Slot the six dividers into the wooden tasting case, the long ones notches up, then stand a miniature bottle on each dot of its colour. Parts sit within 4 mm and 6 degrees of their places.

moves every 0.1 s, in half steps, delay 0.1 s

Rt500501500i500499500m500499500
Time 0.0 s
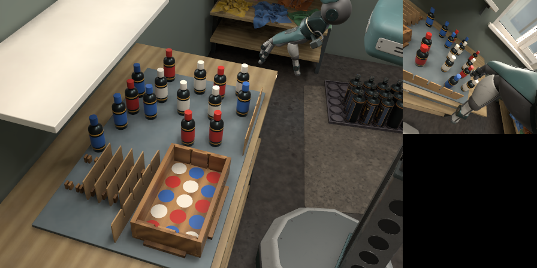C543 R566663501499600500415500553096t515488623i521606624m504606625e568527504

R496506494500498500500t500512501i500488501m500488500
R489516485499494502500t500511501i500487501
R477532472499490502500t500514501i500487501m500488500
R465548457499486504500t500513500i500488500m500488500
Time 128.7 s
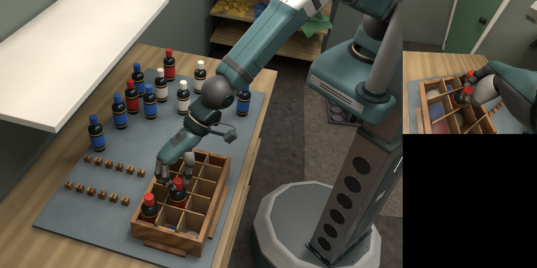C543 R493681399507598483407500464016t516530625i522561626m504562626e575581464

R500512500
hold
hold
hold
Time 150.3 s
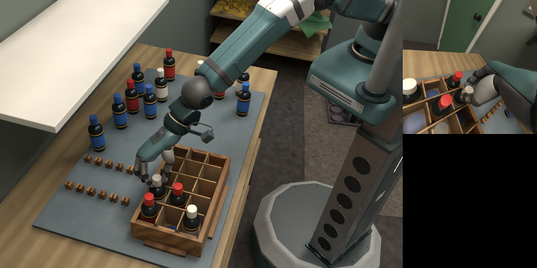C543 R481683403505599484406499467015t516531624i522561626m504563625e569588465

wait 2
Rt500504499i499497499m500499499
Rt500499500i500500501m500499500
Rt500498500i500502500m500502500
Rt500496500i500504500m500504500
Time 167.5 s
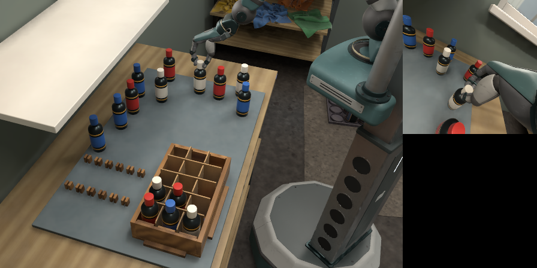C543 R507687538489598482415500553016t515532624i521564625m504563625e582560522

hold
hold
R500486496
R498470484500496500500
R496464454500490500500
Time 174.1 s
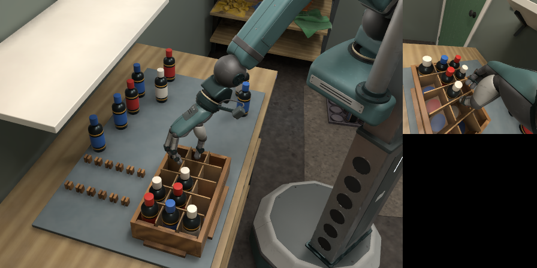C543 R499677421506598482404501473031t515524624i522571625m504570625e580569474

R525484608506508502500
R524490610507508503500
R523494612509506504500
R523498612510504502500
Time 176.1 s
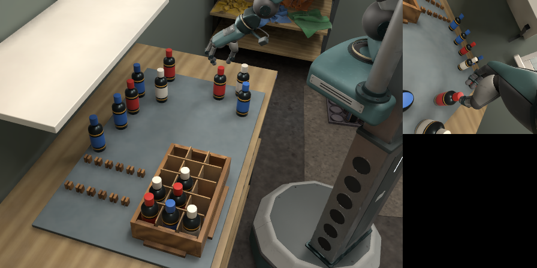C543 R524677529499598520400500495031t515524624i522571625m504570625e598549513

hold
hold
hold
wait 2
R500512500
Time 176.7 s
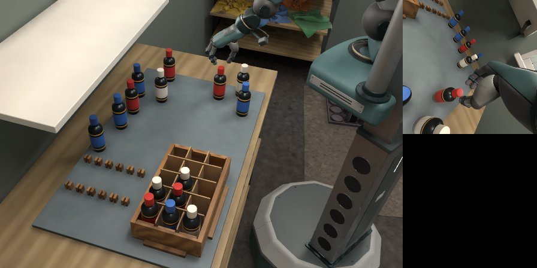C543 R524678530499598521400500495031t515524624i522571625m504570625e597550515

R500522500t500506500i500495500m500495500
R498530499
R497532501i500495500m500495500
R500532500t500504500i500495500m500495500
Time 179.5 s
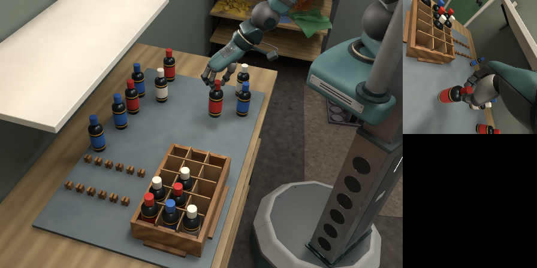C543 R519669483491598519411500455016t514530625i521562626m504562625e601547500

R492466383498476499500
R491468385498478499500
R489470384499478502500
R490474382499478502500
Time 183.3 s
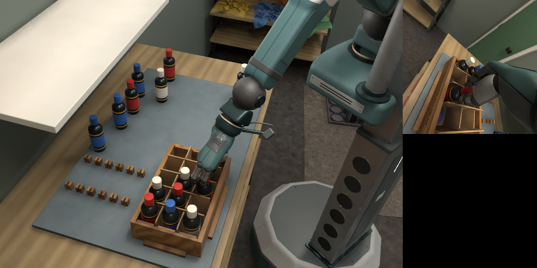C543 R510684408486598511438500422018t514529625i521563626m504562626e583571466

Rt501492500i500509500m500508500
Rt501495500i500506500m500505500
Rt501498500i500503500
hold
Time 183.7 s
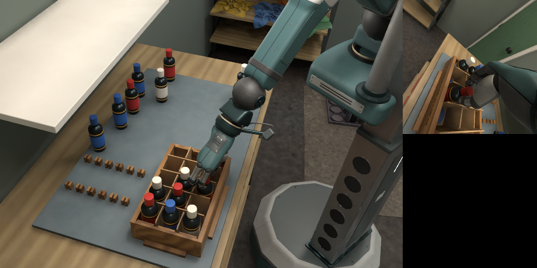C543 R510685408486598511438500422032t515523625i521571626m504570625e583571466

hold
hold
R500498500
Rm501500500
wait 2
R502484501
R498468506500502500500
R479458526500506500500
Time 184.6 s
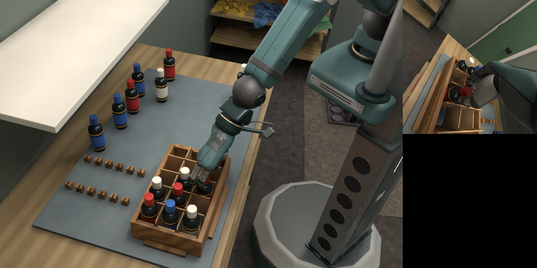C543 R510683408486598511438500422032t515523625i521571626m504570625e583570466

R457462550498514499500
R441470569496522499500
R432480581494528500500
R431486585490532498500
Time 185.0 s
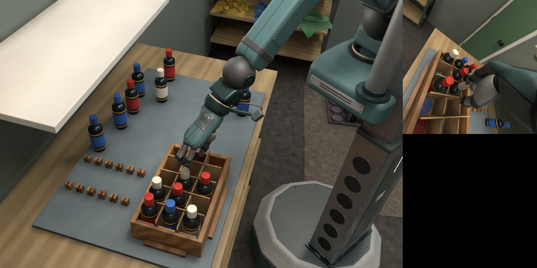C543 R503676417487599511431499428032t515523625i521571626m504570625e583567472

R431490583487534499500
R436496578485534499500
R441500574484534498500
R445500571483534500500
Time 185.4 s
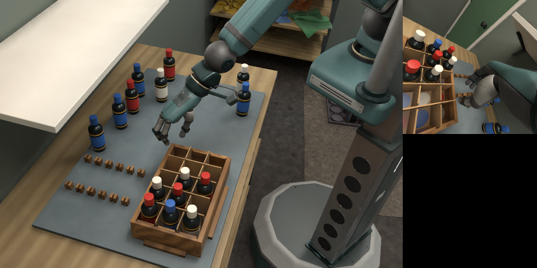C543 R488674435491600504414494449032t515523625i521571626m504570625e578567479

R446502567483534500500
R449502566483534500500
R449504566480534501500
R449504566480532503500
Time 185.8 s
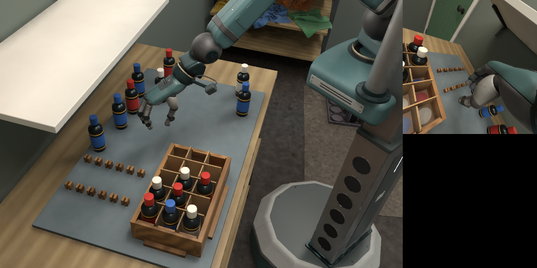C543 R477674448491599492404489473032t515523625i521571626m504570625e574570484

R448504568480532501500
R450502569480532501500
R450504569480532503500
R448504568479532505500
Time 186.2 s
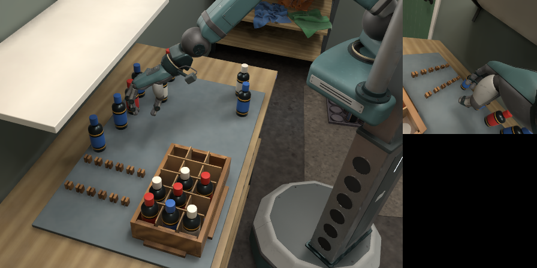C543 R466675461487597481401486498032t515523625i521571626m504570625e569573490

R447504570480532503500
R447504570480532503500
R449504570479530505500
R449504570478530507500
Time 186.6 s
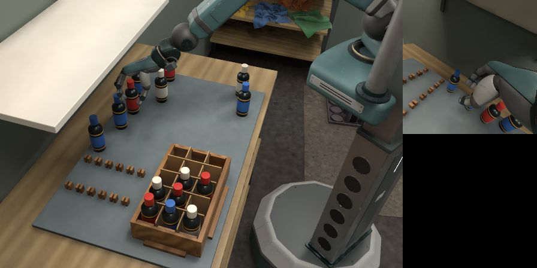C543 R457676472480594471403486520032t515523625i521571626m504570625e564578496

R450504569478530507500
R456504558481524504500
R467504545486518503500
R481506527492510503500
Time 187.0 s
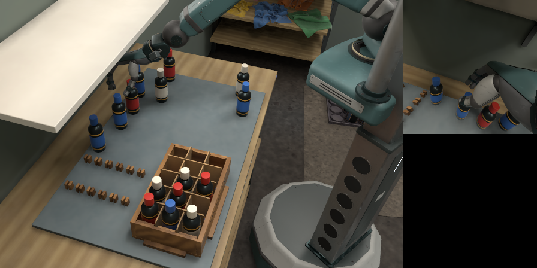C543 R446676485471588462410488541032t515523625i521571626m504570625e560584501

R493510512
R499508504
R501504503
hold
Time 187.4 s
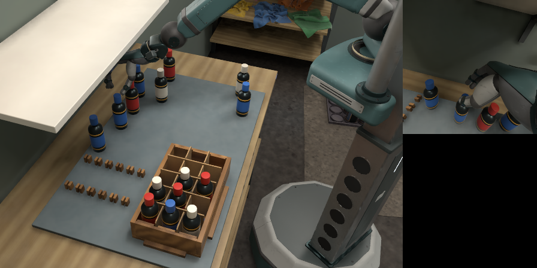C543 R443678489468586461412488546032t515523625i521571626m504570625e558586502

hold
hold
R500508500
R499520502t500507500i500493500m500495500
R499530502
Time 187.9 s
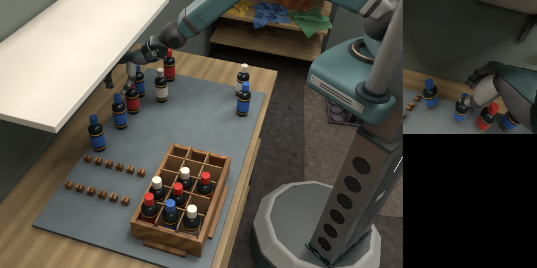C543 R444679489467586461412488546032t515523625i521571626m504570625e558587502

R500534500t500507500i500493500m500495500
R500530500t500506500i500493500m500495500
R500524500t500501500i500493500m500495500
R499514502i500498499m500495500
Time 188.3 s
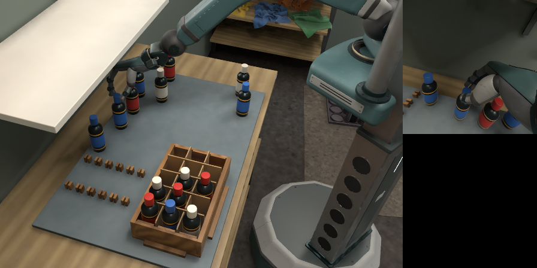C543 R443685489468586461412488546019t516530625i522563626m505564625e556591502

Rt500505498i499495498m500499499
Rt500511497i499495498
Rt500513497i499493498m500499499
Rt500511497
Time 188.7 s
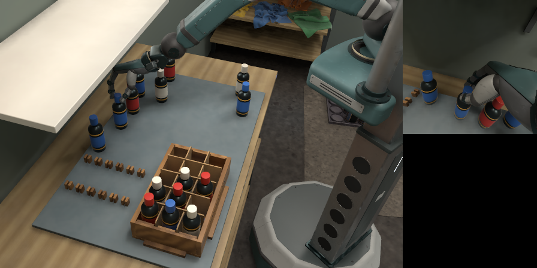C543 R443687489467586461412488546017t516530625i521561626m504562625e556592502

Rm500497499
hold
hold
R503486497
R507470488
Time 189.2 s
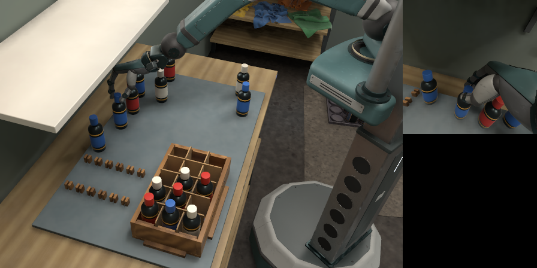C543 R443687489468586461412488546016t516531624i521561626m504563625e556592502

R521462461500494500500
R538462435500490500500
R548462416500486500500
R552462409500484500500
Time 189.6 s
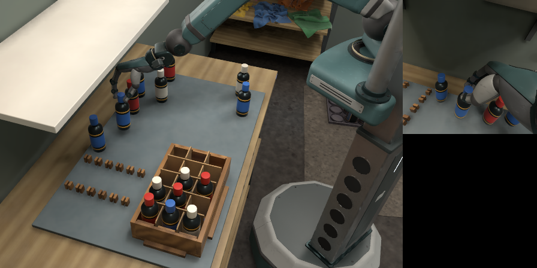C543 R449680480469586459410488541016t515531624i521561626m504563625e559585500

R554464405500484500500
R555464403500484500500
R555462403500484500500
R555462403500484500500
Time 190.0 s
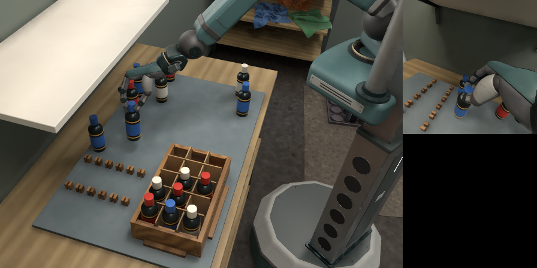C543 R460672460474586456406487531016t515531624i521561626m504563625e566576492

R554462405500484500500
R555464403501482498500
R555464403501482498500
R555462403498482499500
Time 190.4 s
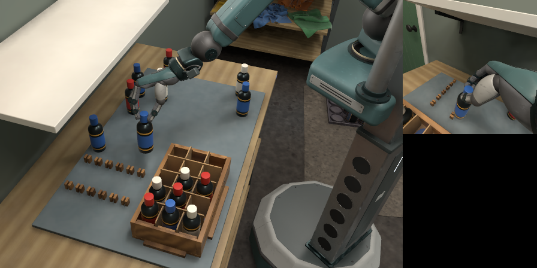C543 R471665441480586453403488519016t515531624i521561626m504563625e573569486

R556462406498484499500
R552468411500484500500
R541486426500486500500
R531508448500490500500
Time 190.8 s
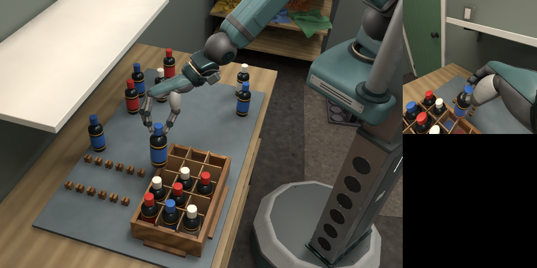C543 R482658422486586451401487507016t515531624i521561626m504563625e580565480

R517518472
R507516488
hold
R500502500500500500500
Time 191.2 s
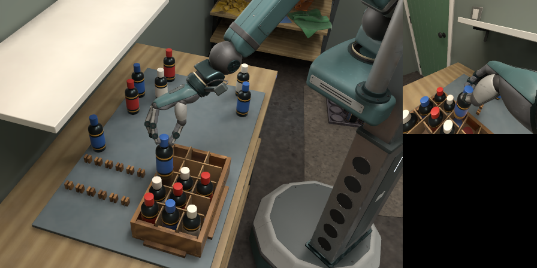C543 R485661417488586450401488504016t515531624i521561626m504563625e580566477

hold
hold
R502498501
hold
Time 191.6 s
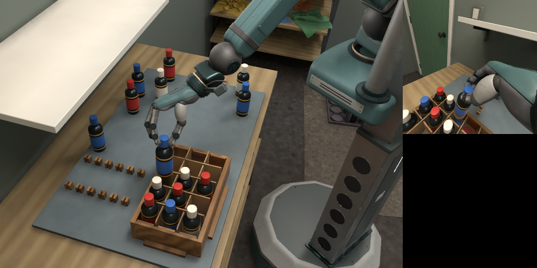C543 R485661417488586451401488504016t515531624i521561626m504563625e580566477

hold
hold
R501502498503498499500
R500508496507494498500
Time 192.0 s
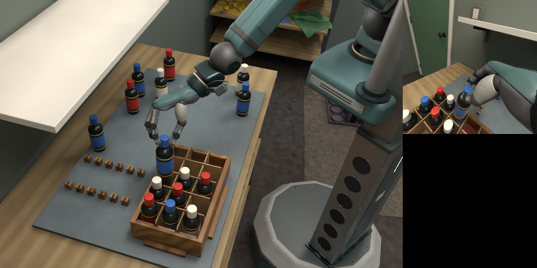C543 R485661417488586451401488504016t515531624i521561626m504563625e580566477

R500526496509494499500
R500544496506494500500
R501562498
R502568501
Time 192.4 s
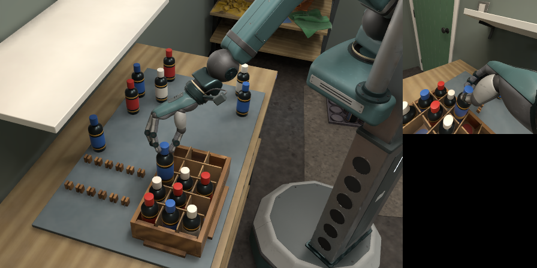C543 R485668416490589455401488499016t515531624i521561626m504563625e578569476

R501564503
R501554503500500500500
R501542503
R502530501
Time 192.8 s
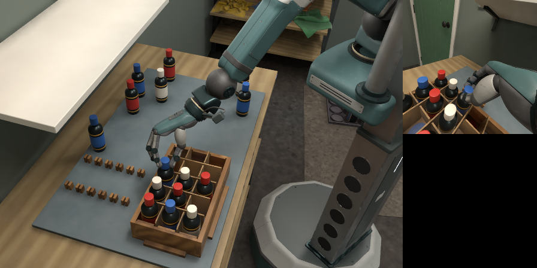C543 R485681416490589455401488499016t515531624i521561626m504563625e573576473

R500514500
hold
hold
hold
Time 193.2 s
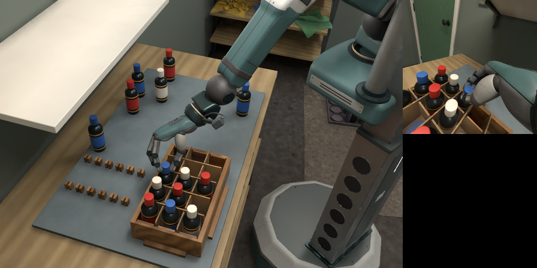C543 R485684416490589455401488499016t515531624i521561626m504563625e572579472

hold
Rt500507499i500495499
Rt500502500i500498500m500499500
Rt500499500i500501500m500501500
Rt500497500i500503500m500503500
Rt500495500i500505500m500505500
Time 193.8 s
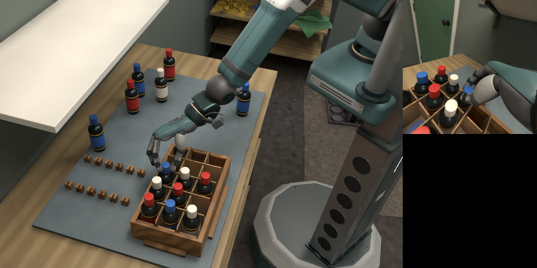C543 R485684416490589455401488499018t515530625i521561626m504563626e572578472

Rt500493499i500510499m500508500
Rt500495499i500507499m500505500
Rm500502500
hold
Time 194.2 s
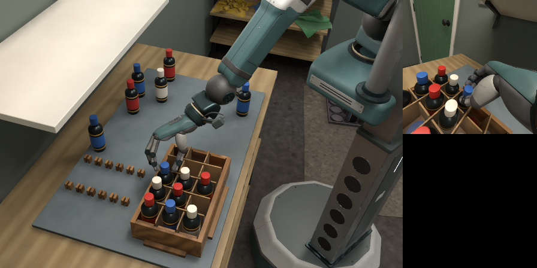C543 R485684416490589455401488499031t515524624i521570625m504571625e572578472

hold
Ri500499500
Rt500501500
R500498500
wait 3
R500484500
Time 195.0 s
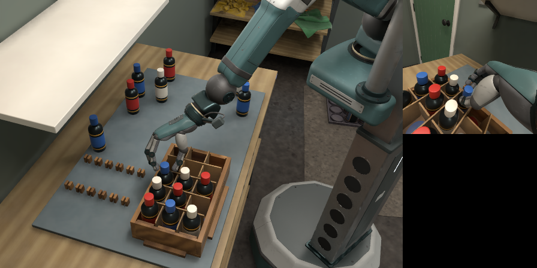C543 R485684416490589455401488499031t515524624i521570625m504570625e572578472

R500468506
R497466535503504499500
R493474568505508498500
R490488593508510497500
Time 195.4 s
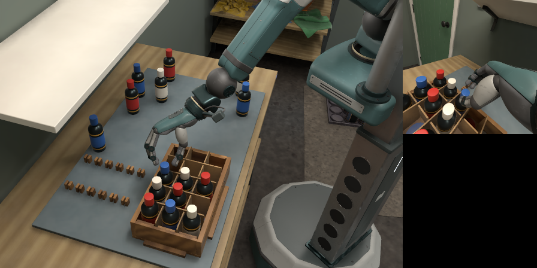C543 R485679419490589455401488500031t515524624i521570625m504570625e573575474

R489494605508512497500
R487496611508512497500
R486498613508512497500
R486498613508512497500
